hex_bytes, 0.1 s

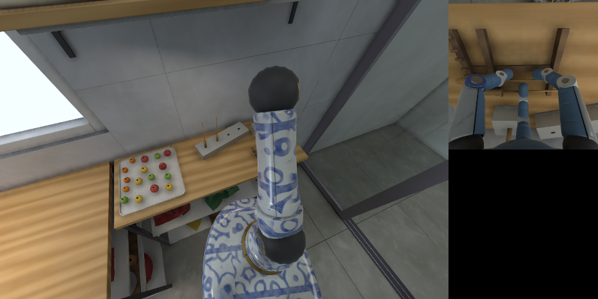R 213 673 485, -3 100 3, -99 -4 17, 29, tips 0 -29 146, 23 13 146, -11 7 146. Base. Camera 698, 0 81 58, 100 0 0

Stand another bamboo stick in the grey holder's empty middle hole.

800800800800800800D4E80083680B7D97E580D81D7EA801800800800
